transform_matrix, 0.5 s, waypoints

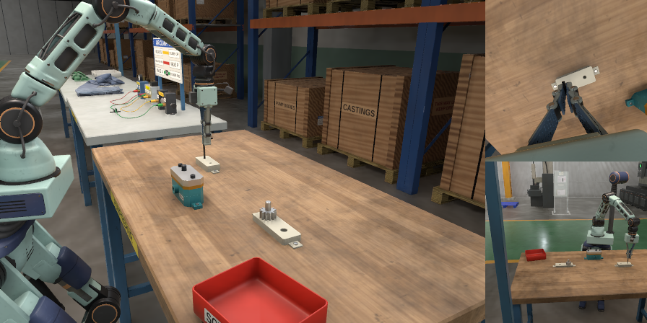R 519 261 91, 0 -1 -100, 15 -99 1, 5. Base. Camera 373 -1008 431, 20 93 -31, 98 -21 0
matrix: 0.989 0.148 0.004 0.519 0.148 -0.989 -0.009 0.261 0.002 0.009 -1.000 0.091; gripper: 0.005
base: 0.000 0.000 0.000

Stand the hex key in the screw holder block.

matrix: 0.989 0.148 0.004 0.519 0.149 -0.989 -0.009 0.261 0.003 0.009 -1.000 0.091; gripper: 0.023
